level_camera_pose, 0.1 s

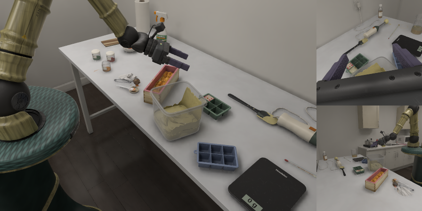R 100 407 765, 92 36 -11, -7 -13 -99, 104. Camera 709, 0 63 78, 100 0 0
R525602441592536489493487401104

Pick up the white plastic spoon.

R522603444592537488486502401097
